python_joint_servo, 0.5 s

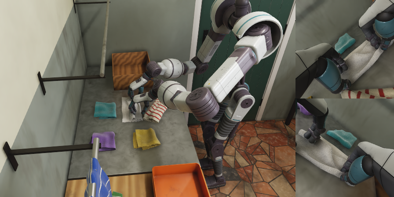R joints 17 17 -25 108 4 -69 23, 621 -91 825, 9 1 -100, 99 14 9, 0, tips 20 48 154, 27 68 155, 6 66 154. L joints 75 42 -106 111 13 -59 88, 609 71 842, 13 -1 -99, -97 19 -13, 30, tips 21 -33 153, 30 -83 154, 6 -83 155. Torso joints 566. Base. Camera 666 1351 1913, -7 -79 -60, -100 10 -1
right.servo_j([0.292, 0.294, -0.441, 1.886, 0.074, -1.211, 0.395])
right.gripper.move(0.000)
right.move_thumb(0.020, 0.048, 0.154)
right.move_index(0.027, 0.068, 0.155)
right.move_middle(0.006, 0.066, 0.154)
left.servo_j([1.301, 0.731, -1.844, 1.942, 0.221, -1.033, 1.541])
left.gripper.move(0.030)
left.move_thumb(0.021, -0.033, 0.153)
left.move_index(0.030, -0.083, 0.154)
left.move_middle(0.006, -0.083, 0.155)
torso.move(0.566)
base.move(0.000, 0.000, 0.000)

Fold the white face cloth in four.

right.servo_j([0.292, 0.294, -0.441, 1.882, 0.075, -1.210, 0.395])
right.move_thumb(0.024, 0.075, 0.144)
right.move_index(0.028, 0.048, 0.148)
right.move_middle(0.007, 0.059, 0.151)
left.servo_j([1.301, 0.731, -1.845, 1.943, 0.215, -1.025, 1.535])
left.gripper.move(0.031)
left.move_thumb(0.021, -0.032, 0.153)
left.move_index(0.030, -0.084, 0.154)
left.move_middle(0.006, -0.084, 0.155)
